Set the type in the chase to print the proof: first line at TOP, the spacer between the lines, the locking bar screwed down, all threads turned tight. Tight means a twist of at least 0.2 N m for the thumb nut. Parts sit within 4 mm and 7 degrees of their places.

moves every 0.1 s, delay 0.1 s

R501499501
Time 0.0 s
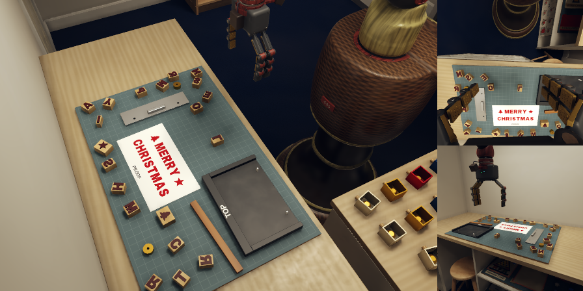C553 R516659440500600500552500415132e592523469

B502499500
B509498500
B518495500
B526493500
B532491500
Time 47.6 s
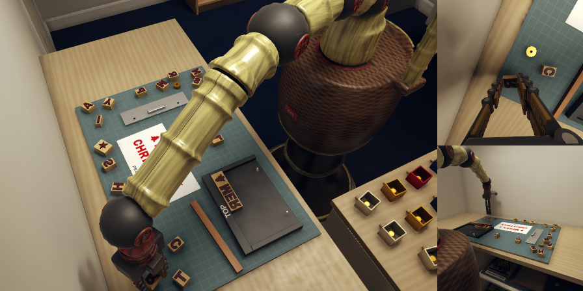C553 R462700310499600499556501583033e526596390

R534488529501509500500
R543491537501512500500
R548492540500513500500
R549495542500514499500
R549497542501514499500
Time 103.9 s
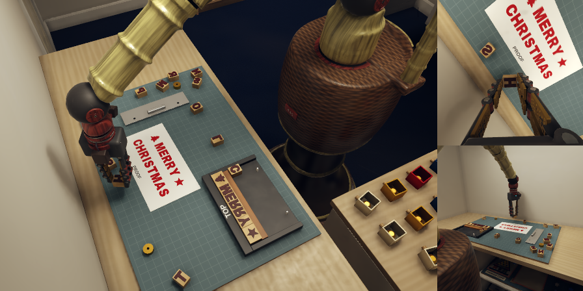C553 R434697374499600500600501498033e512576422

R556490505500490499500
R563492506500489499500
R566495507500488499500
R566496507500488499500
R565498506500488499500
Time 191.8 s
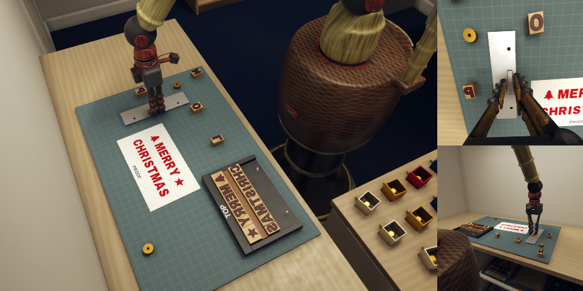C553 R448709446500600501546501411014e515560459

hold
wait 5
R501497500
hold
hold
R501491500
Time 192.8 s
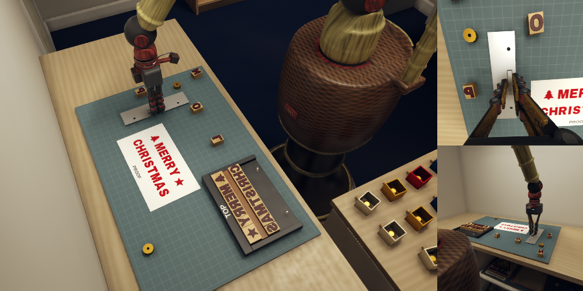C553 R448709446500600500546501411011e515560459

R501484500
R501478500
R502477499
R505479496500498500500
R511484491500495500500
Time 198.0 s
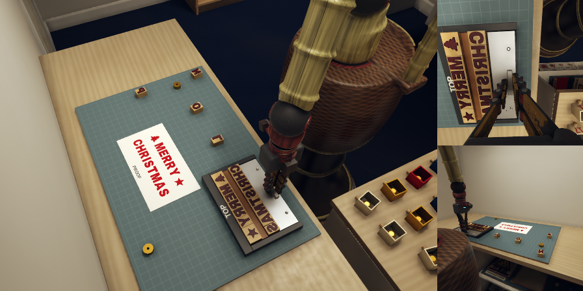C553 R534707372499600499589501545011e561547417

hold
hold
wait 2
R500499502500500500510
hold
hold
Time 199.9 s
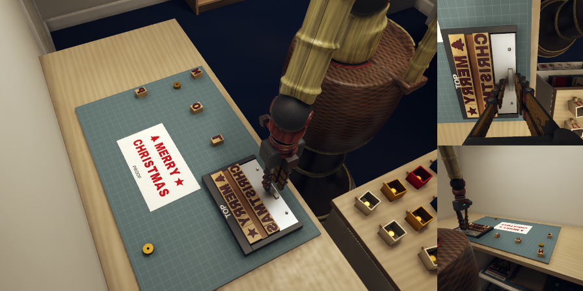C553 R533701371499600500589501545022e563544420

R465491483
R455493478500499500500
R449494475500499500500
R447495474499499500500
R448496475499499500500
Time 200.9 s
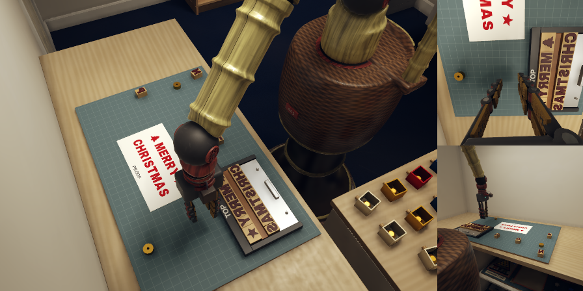C553 R486697347500600500587500549036e539561409

R449502475499499501500
R453504477
R460505481
R471507487499499502500
R483508492
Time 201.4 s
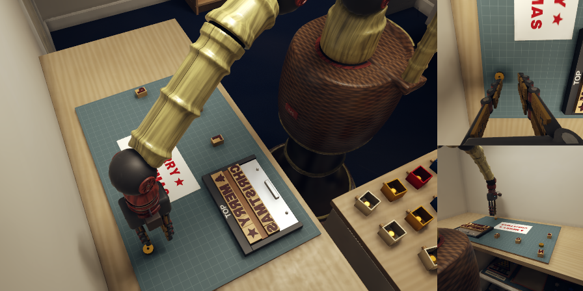C553 R460700333501600500586499550035e525581401

R494505497
hold
hold
hold
hold
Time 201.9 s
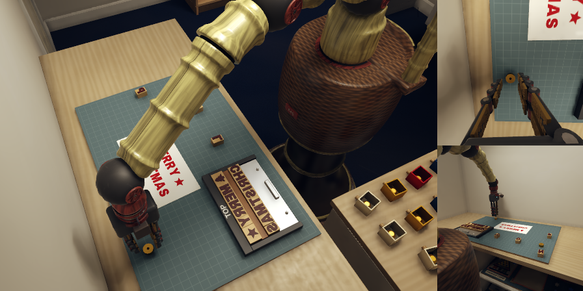C553 R455702331499600500586501551036e523587400

hold
R500502501
R501507501
R501512501
R501514501
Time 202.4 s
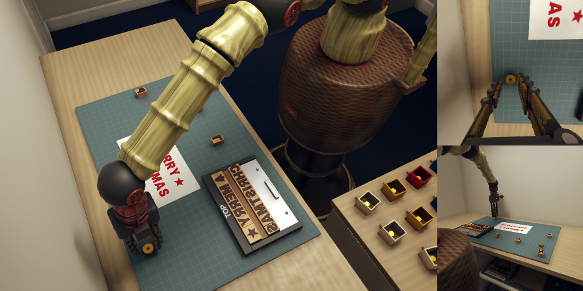C553 R455705331499600500586501551036e522588399

R501511502
R500506502
R500501501
hold
hold
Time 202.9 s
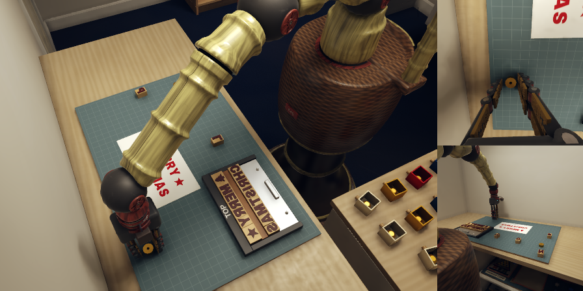C553 R455710331499600500586501551036e521591399

R501498502500500500485
hold
hold
hold
hold
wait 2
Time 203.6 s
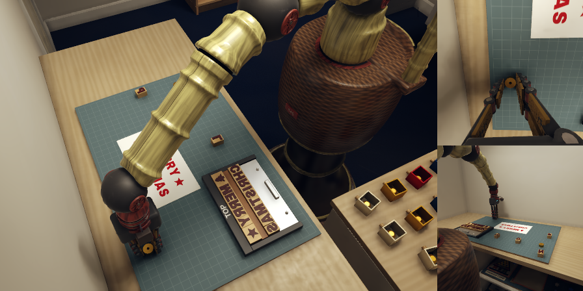C553 R455710331499600500586501551024e522591399

hold
hold
R501498501499500500495
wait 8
R501498502
hold
hold
R501491502
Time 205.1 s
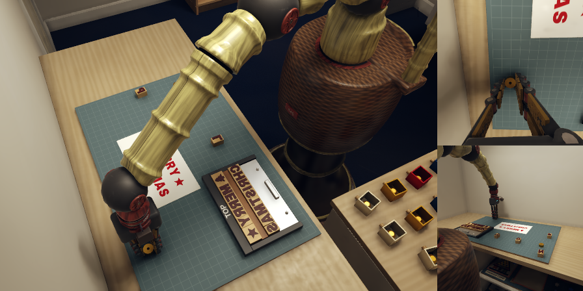C553 R455710331499600499586501551024e522591399

R501485502
R500478501500500500500
R502478503
R505480505500497500500
R511484510500492500500
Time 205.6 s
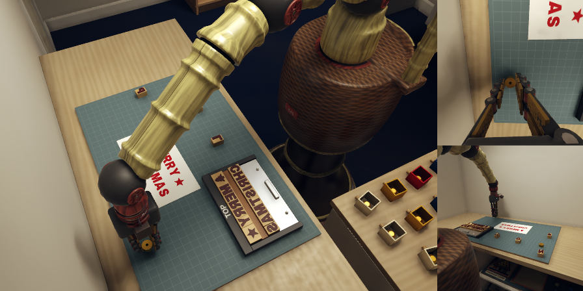C553 R456704331499600499586501551024e523586400

R522488519500485499500
R533489527501479499500
R541490534501473500500
R546492538501470500500
R548494540501468499500
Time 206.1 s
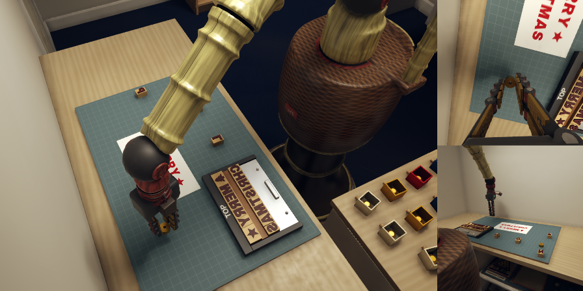C553 R468697341499600499566501575024e530570406

R548495540501468499500
R548497540501468499500
R548498539501468499500
R548499539501468499500
R548499539501468499500
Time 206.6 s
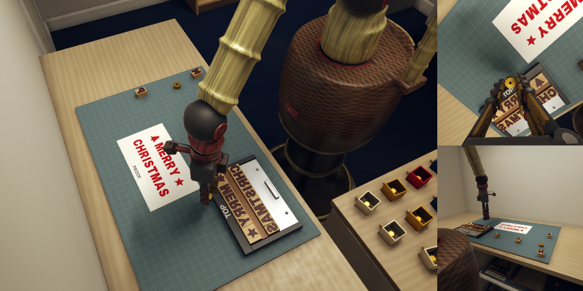C553 R494696362499600499514501599024e544552418

R548501540501468499500
R547502539501468499500
R543504536500471499500
R536505531500475499500
R526507522501482499500
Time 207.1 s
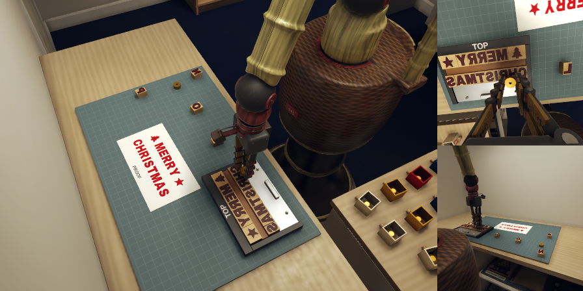C553 R518698382499600499458500591024e556542428

R516508513501489500500
R507506506500495500500
R502501503
hold
hold
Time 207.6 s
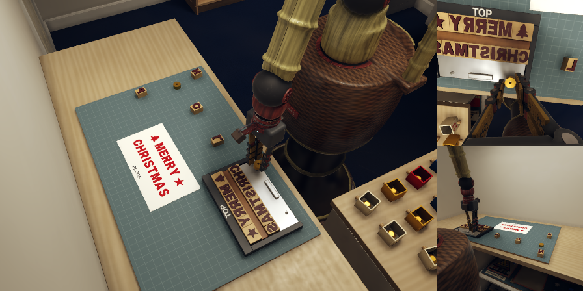C553 R526702388499600500441500581024e559541429

R501500501
R501503501500501499500
R500504501
R500503501
R500502501
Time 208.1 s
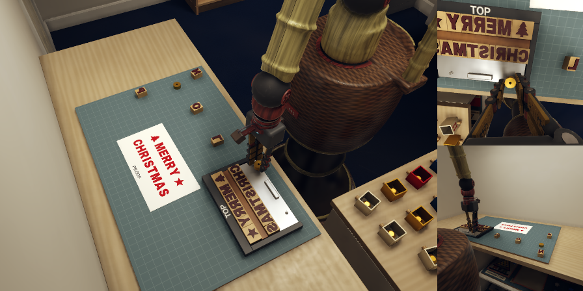C553 R526703388500600500442500582024e558542428

R501502501
R500502501
R500501501
R500501502
R501500502
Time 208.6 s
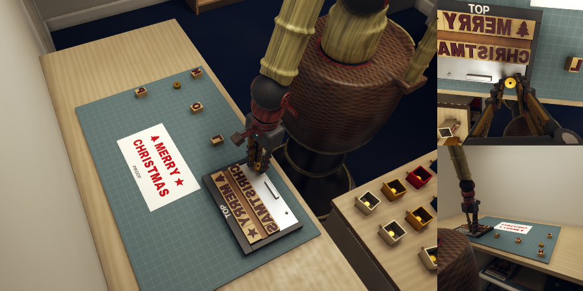C553 R526705388500600499442500582024e557543427

hold
hold
R501499502500511500500
R501499502500524500500
R501499502500539500500
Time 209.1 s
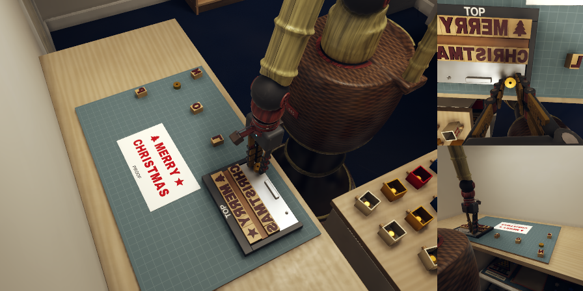C553 R526705388500600499451501587024e557544427

R501499502500550500500
R501499502500556500500
R501499502500557499500
R501499502500557499500
R501499502500557500500
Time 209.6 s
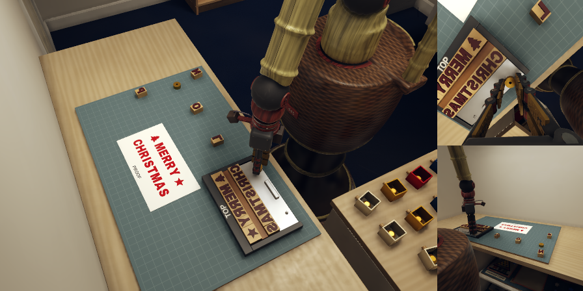C553 R526705388500600499540501591024e557544427

R501499502500557500500
R501499502500557499500
R501499502500557499500
R502500502500557499500
R502500502500557499500
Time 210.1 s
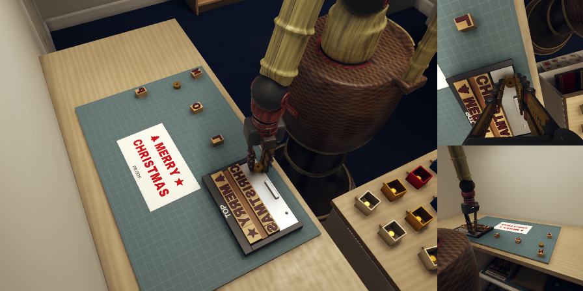C553 R525705388499600499599501512024e557544427

R502500502500557499500
R502500502500557499500
R502500502500557499500
R502500502500557499500
R502500501500556499500
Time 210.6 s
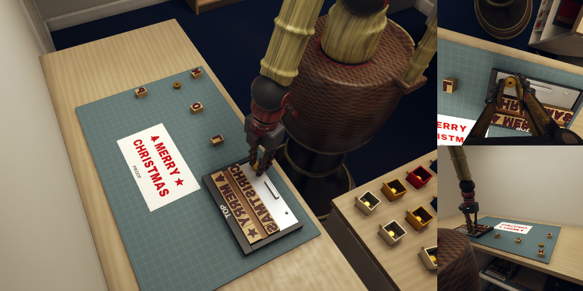C553 R525705388499600499562500421024e557544427

R502500501500556499500
R502500501500557500500
R502500501499557500500
R502500501499557500500
R501500501499557499500
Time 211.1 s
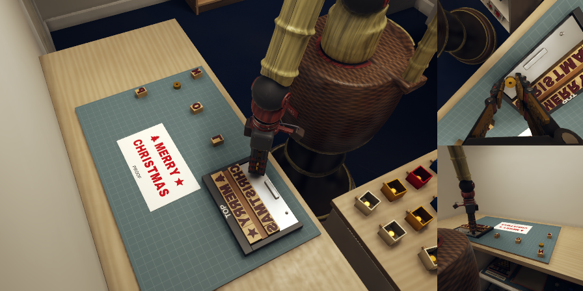C553 R526705388499600499465499406024e557544427

R501500501500557499500
R501500501500557499500
R501500501500557500500
R501500501500557500500
R501500501500555500500
